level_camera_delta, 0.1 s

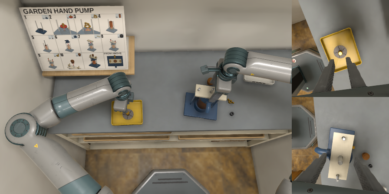R 289 889 362, 0 100 0, 16 0 99, 76. L -96 979 319, 0 100 0, 16 0 99, 32. Base. Camera 1916, 0 94 35, 100 0 0

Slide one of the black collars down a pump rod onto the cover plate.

R503456505500501500495 L500500500500500500500 B500500500
